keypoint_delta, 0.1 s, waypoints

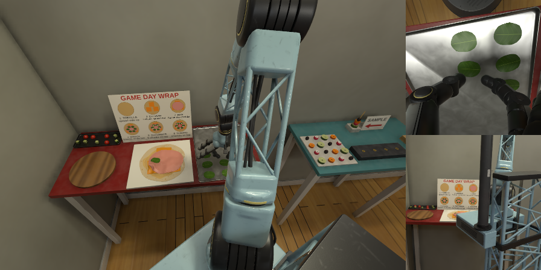R 107 772 618, 3 100 0, -100 3 9, 28, tips 0 -27 176, 30 125 157, 0 25 178, -30 125 156. Base. Camera 839, 0 71 71, 100 0 0

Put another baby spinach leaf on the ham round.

R500534500504499500495500501t500500500i500501500m500500500r500500500 B500500500
